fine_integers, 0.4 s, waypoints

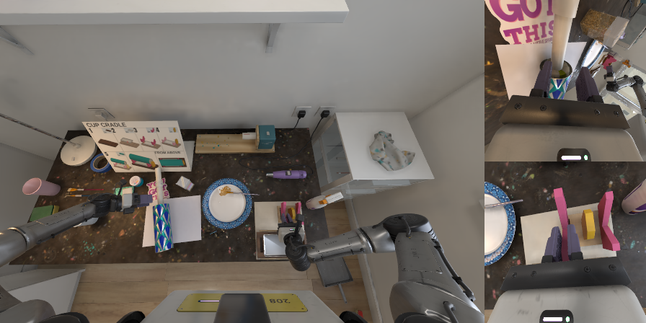R 241 -195 98, 74 1 -68, 1 -100 0, 11. L 321 444 89, 19 -71 -67, 18 -65 74, 43. Base. Head 0 69. Camera 216 0 864, 36 0 -93, 0 -100 0
24132,-19453,9764,-28732,-218,-12608,1132,32105,44449,8868,22915,3084,1328,4272,0,0,0,2,11991

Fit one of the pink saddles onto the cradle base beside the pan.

19902,-15534,11662,-28700,-246,-12614,0,32079,44491,8894,22953,3039,1471,4272,2,-19,2,-99,11984
